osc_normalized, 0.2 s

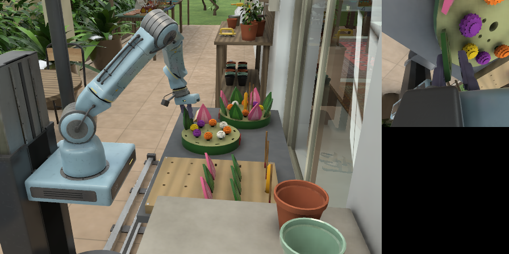R 369 355 63, 23 -11 -97, 87 -42 26, 20. Base. Camera 576 -1049 629, -12 91 -40, 99 13 -1

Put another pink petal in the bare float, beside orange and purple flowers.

[-0.021, 0.007, 0.006, 0.000, 0.000, 0.000, 0.43, 0.000, 0.000, 0.000]
